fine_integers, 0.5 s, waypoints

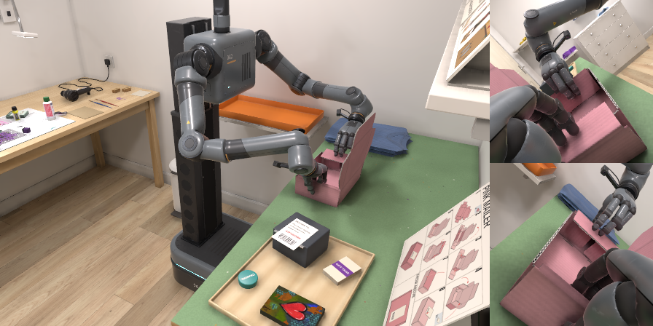R 535 -160 44, 8 18 -98, 3 98 18, 10, tips 14 33 123, 25 60 122, 6 60 122, -14 43 55. L 540 93 75, 3 -36 -93, -1 93 -36, 46, tips 17 -15 124, 26 -78 125, 6 -77 124, -13 -40 67. Base. Camera 906 -1201 741, -47 74 -49, 84 54 1
53494,-16008,4375,618,30527,2737,1028,1440,3333,12321,2477,6026,12200,560,5996,12175,-1363,4335,5532,54013,9286,7494,-304,30669,-5638,4594,1705,-1507,12380,2641,-7843,12493,560,-7661,12363,-1310,-4020,6670,0,0,0

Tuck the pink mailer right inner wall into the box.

54035,-15967,3990,672,30627,2192,7,2101,6879,10758,2368,5220,11971,560,4882,11737,-1342,4290,5708,54537,9291,7084,-323,30756,-5599,4042,1713,-1460,12374,2628,-7804,12498,560,-6675,12350,-1315,-4021,6645,13,0,14
